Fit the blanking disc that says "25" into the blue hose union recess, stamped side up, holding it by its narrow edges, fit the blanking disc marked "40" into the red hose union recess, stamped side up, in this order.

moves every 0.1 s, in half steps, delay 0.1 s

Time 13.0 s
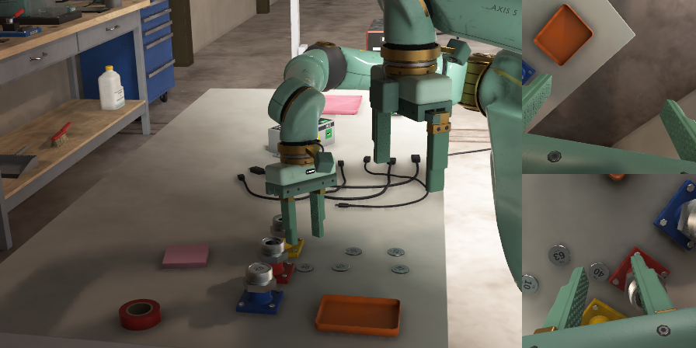C519 R517635536502600492428496431044e531575611 L545583474500600500537500407110e609548445

R506542537511432508500
R499538530509448506500
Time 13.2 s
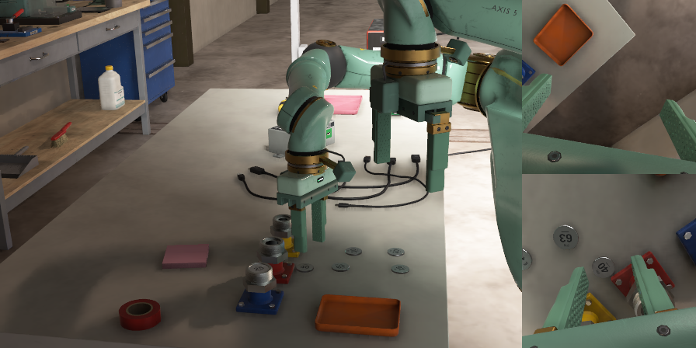C519 R518639540500600497450498414044e531575612 L545583474500600500537500407110e609548445

R499524518506470503500
R499508507503488500500
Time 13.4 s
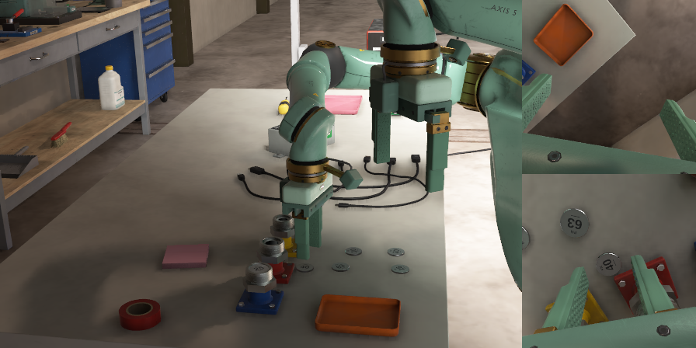C519 R518642542500600499460499408044e531576612 L545583474500600500537500407110e609548445

hold
hold
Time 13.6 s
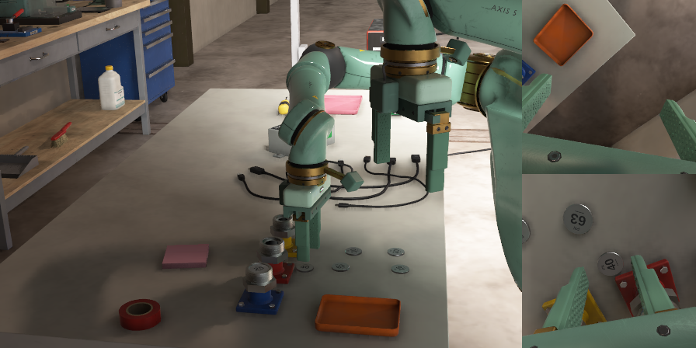C519 R517643542500600500462500407044e530576612 L545583474500600500537500407110e609548445

R503502500
R503514500
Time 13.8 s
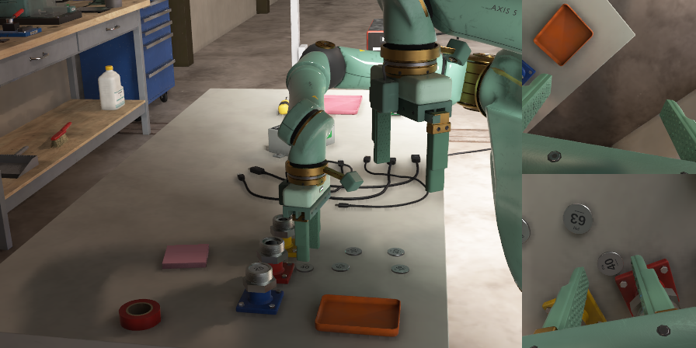C519 R517643542500600500462500408044e530576612 L545583474500600500537500407110e609548445

R500526500
R500528500
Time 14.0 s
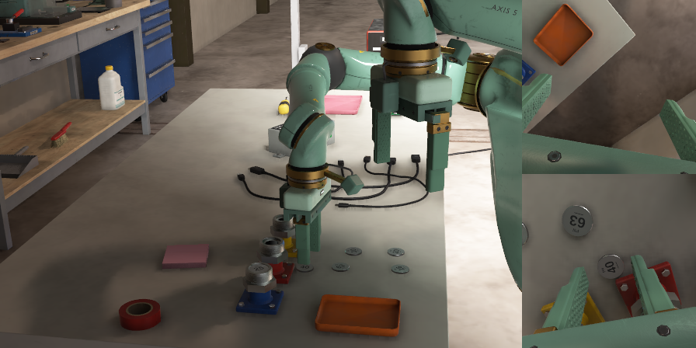C519 R517646542500600500462500408044e530578612 L545583474500600500537500407110e609548445

R501524501
R501514501
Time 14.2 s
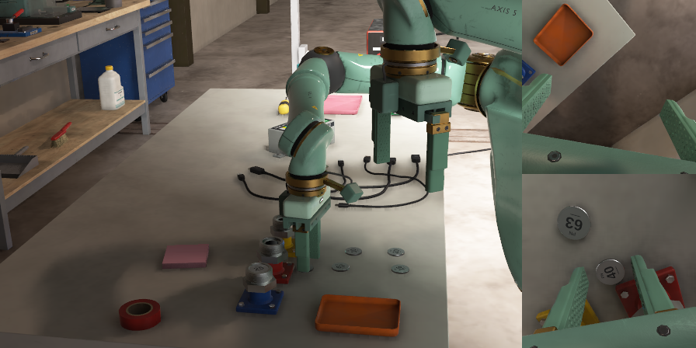C519 R517648542500600500462500408044e530578612 L545583474500600500537500407110e609548445

R500508500
hold
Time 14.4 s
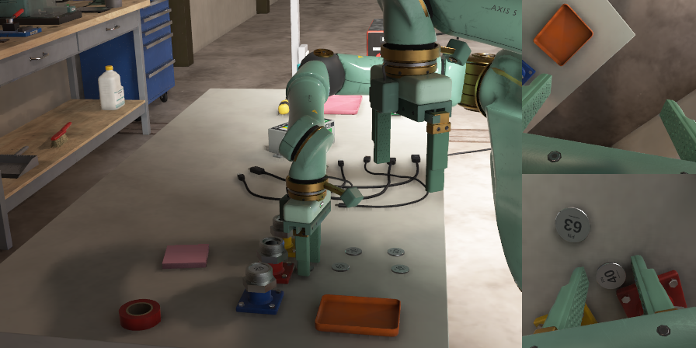C519 R517649542500600500462500408044e530579612 L545583474500600500537500407110e609548445

hold
R501500501500500500480
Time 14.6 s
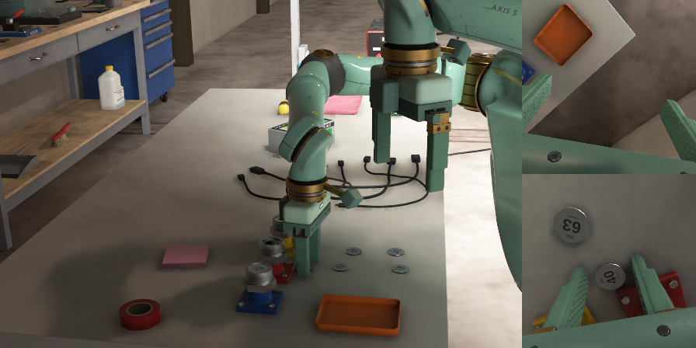C519 R517650542500600500462500408044e530580612 L545583474500600500537500407110e609548445

hold
hold
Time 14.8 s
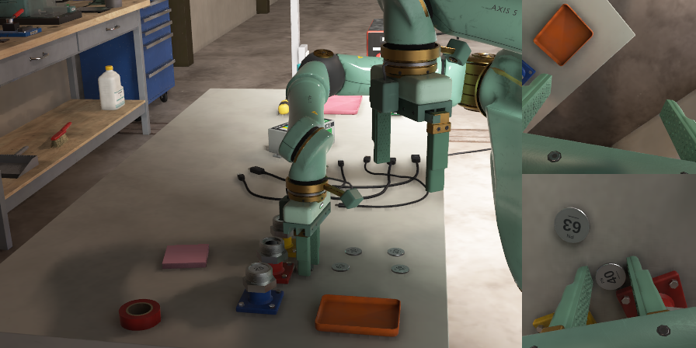C519 R517650542500600500462500408029e530580612 L545583474500600500537500407110e609548445

hold
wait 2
R501478499497500497500
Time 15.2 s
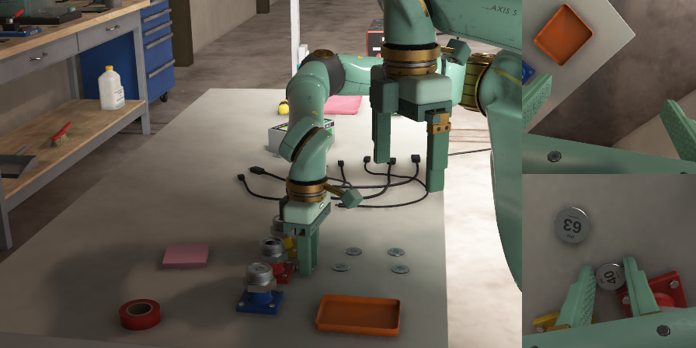C519 R517650542500600500462500408029e530580612 L545583474500600500537500407110e609548445

R503456494496500493500
R503436489496500487500
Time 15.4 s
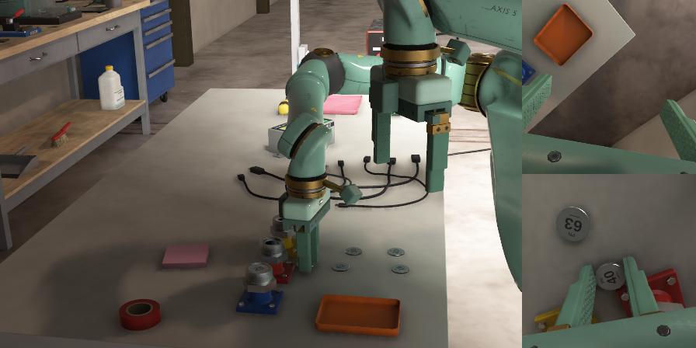C519 R518645541503600498462499408029e530578612 L545583474500600500537500407110e609548445

R500428483494498483500
R485430472493498482500
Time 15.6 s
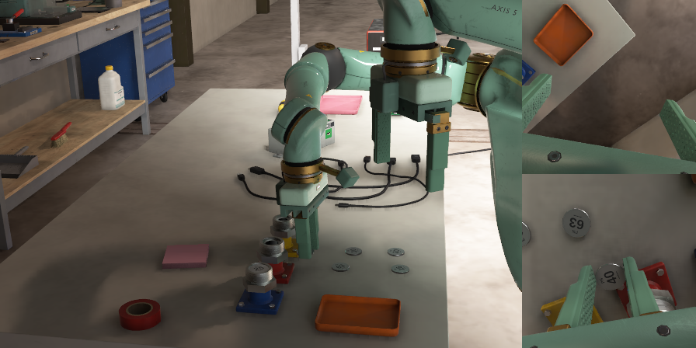C519 R517637540509600496462500407029e531575611 L545583474500600500537500407110e609548445

R471446467493500482500
R466470472494500486500
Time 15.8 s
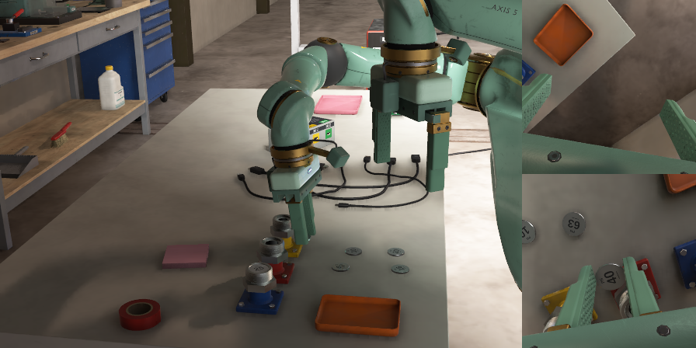C519 R514631536516599494462500407029e531573607 L545583474500600500537500407110e609548445

R467492482496500493500
R480502495
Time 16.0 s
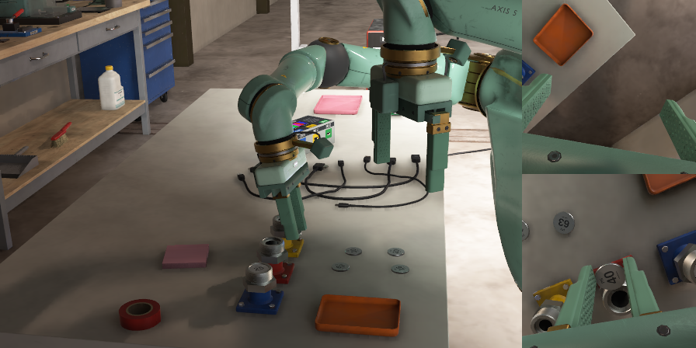C519 R511630534519598492462500407029e531573604 L545583474500600500537500407110e609548445

R494502500
hold
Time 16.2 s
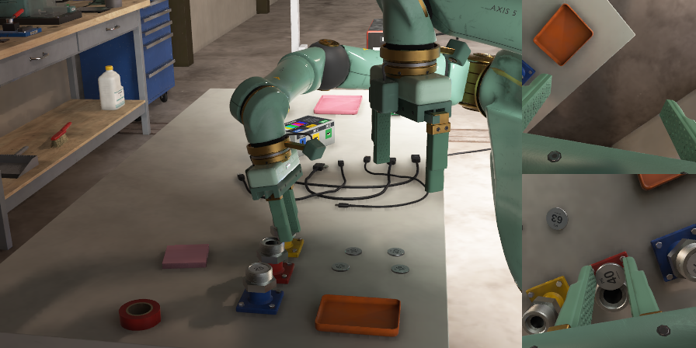C519 R510631534519598492462500407029e531573603 L544583474500600500537500407110e609548445

hold
R483504512
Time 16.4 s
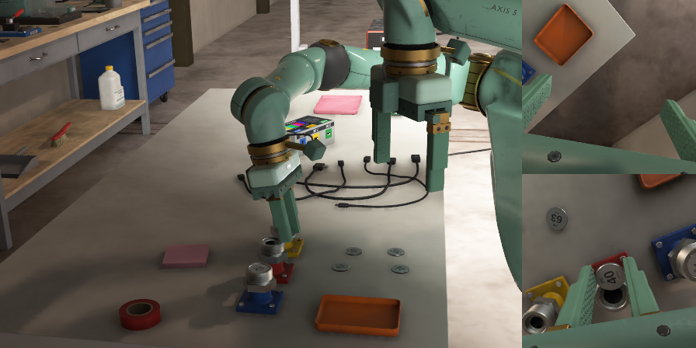C519 R510631534519598492462499407029e531574603 L545583474500600500537500407110e609548445

R469508520
R475510517
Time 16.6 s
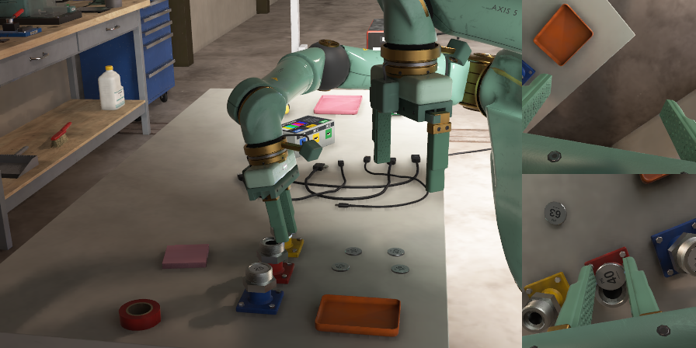C519 R507632535519598492462500407029e531574604 L545583474500600500537500407110e609548445

R485510510
R490508504
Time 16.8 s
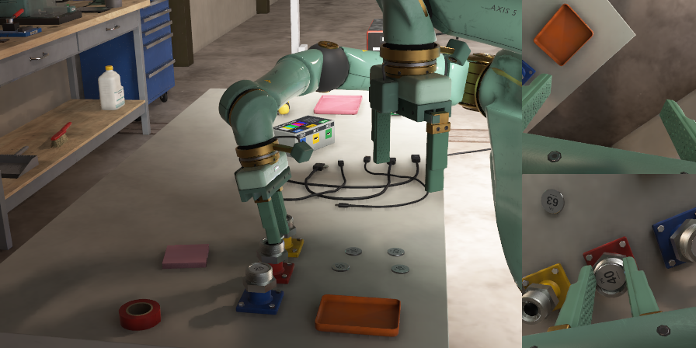C519 R504633537519598492462500407029e531575604 L545583474500600500537500407110e609548445

R494504503
R497502503
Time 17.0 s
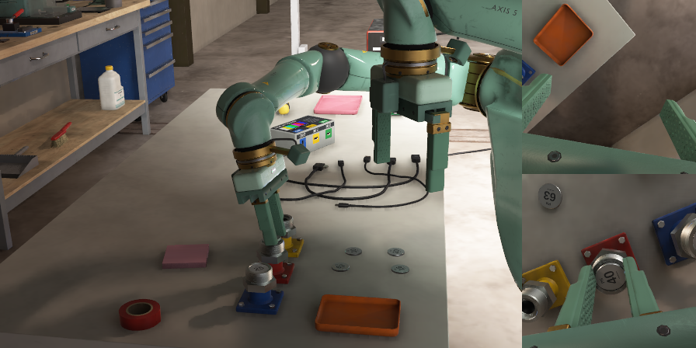C519 R504634537519598492462500407029e531575604 L545583474500600500537500407110e609548445

hold
R499502501
hold
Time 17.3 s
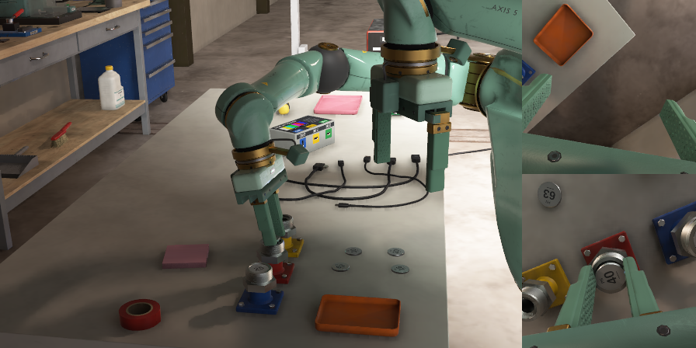C519 R503634538519598492462500407029e531575604 L545583474500600500537500407110e609548445

hold
R499502501500500500510
R499502501500500500509
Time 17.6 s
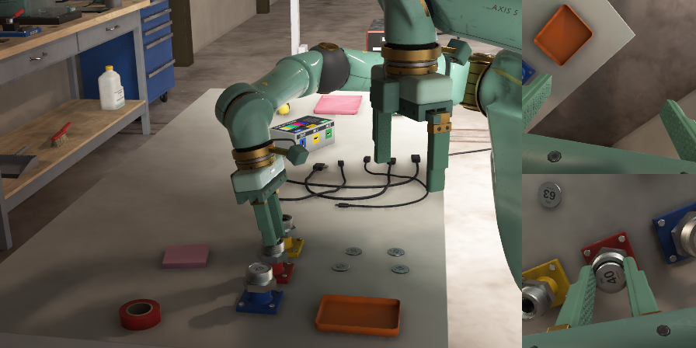C519 R503634538519598492462500407029e531575604 L545583474500600500537500407110e609548445

hold
hold
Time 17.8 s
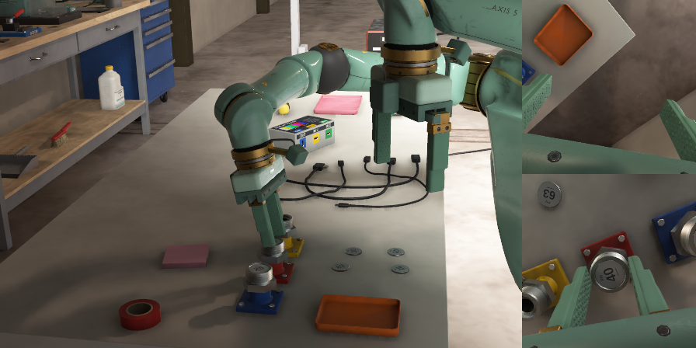C519 R503634538519598492462500407038e531575603 L545583474500600500537500407110e609548445

R500502500
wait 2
R503480503500500500512
R506456506500500500540
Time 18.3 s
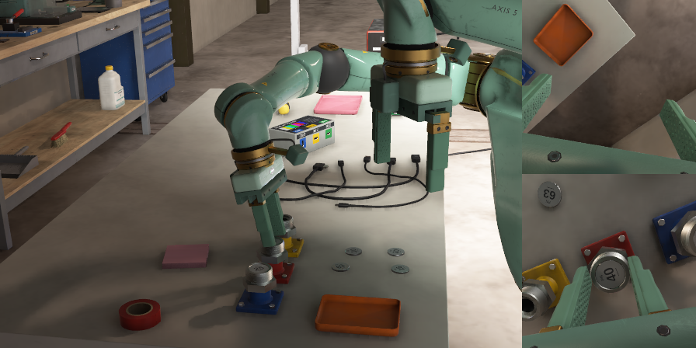C519 R503634538519598492462500407039e531574604 L545583474500600500537500407110e609548445

R513432510499500501530
R519422515500500500532
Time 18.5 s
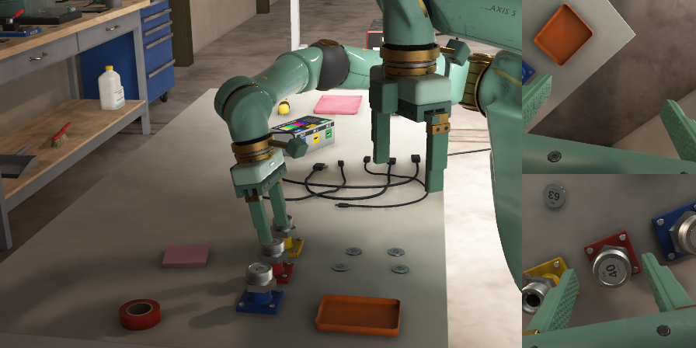C519 R504629538519598492462500407078e531573604 L544583474500600500537500407110e609548445

R519428515
R516442512
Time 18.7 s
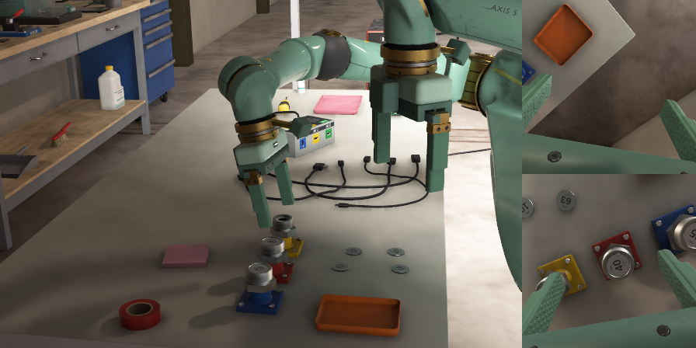C519 R506619540519598492462500408110e533566607 L545583474500600500537500407110e609548445

R511462508
R507478504
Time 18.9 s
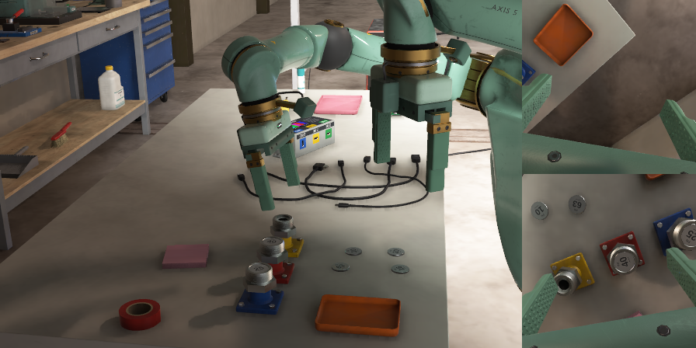C519 R507615541519598492462500408110e533564608 L545583474500600500537500407110e609548445

hold
hold
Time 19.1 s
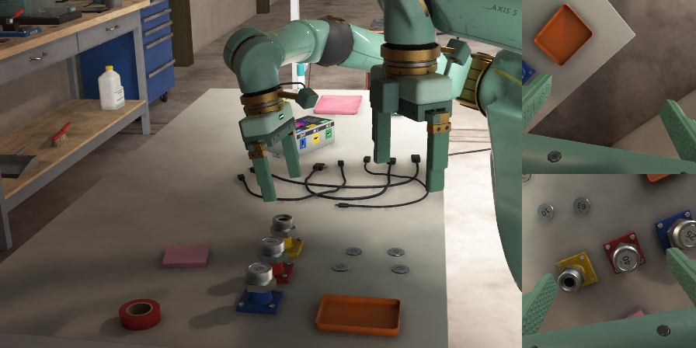C519 R508612541519598492462500408110e533563608 L545583474500600500537500407110e609548445

hold
R501498501
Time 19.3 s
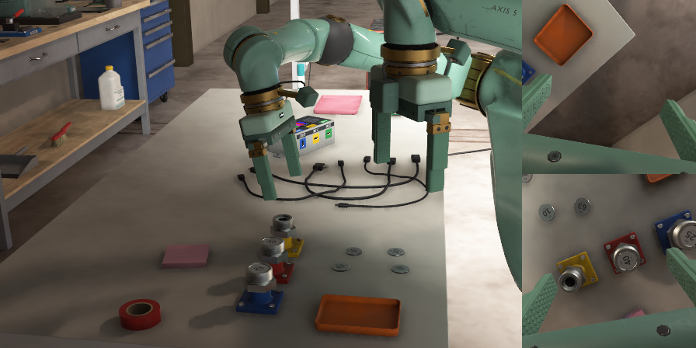C519 R508612541519598492462500408110e533563608 L545583474500600500537500407110e609548445

hold
hold
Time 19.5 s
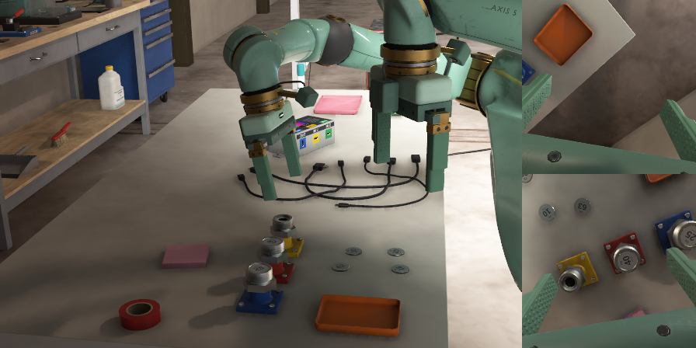C519 R508612541520598492462500408110e533563608 L545583474500600500537500407110e609548445

hold
hold
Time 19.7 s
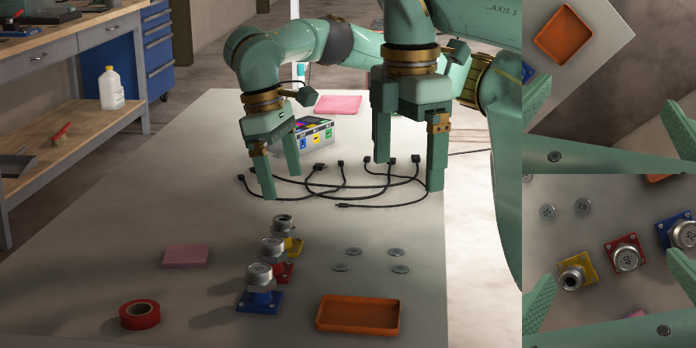C519 R508612541520598492462500408110e533563608 L545583474500600500537500407110e609548445

hold
hold
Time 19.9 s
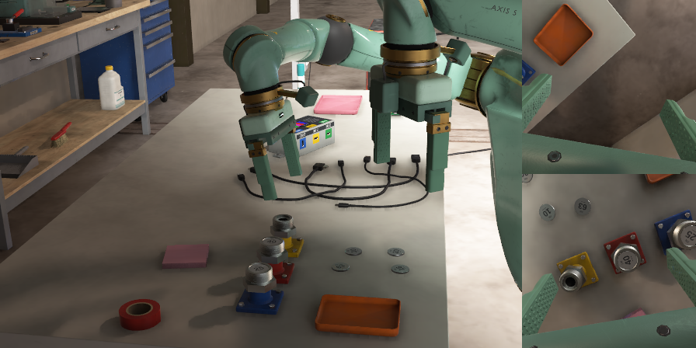C519 R508612541520598492462500408110e533563608 L545583474500600500537500407110e609548445

done
